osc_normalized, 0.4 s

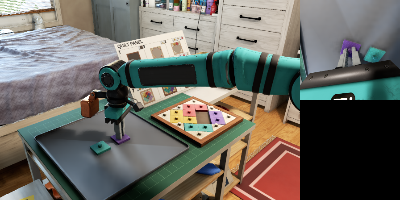R 771 318 887, 0 0 -100, -55 83 0, 13. Camera 92 699 1411, 71 -54 -45, -61 -79 -1

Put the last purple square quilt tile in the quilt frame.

[-0.004, -0.019, 0.078, -0.001, -0.005, -0.007, 0.83]
